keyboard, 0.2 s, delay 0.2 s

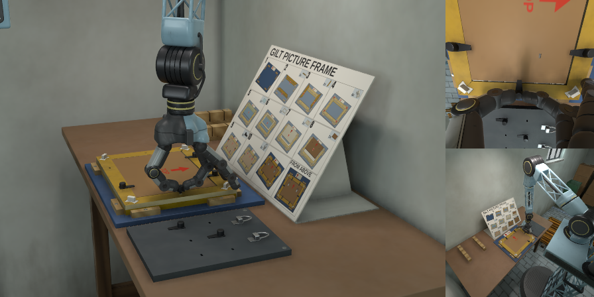R -91 500 1233, -1 100 -1, 93 2 36, 8, tips 0 -18 157, 30 118 162, 0 13 160, -30 117 162. Base. Camera 538, 0 31 95, 100 0 0

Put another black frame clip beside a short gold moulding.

> x8
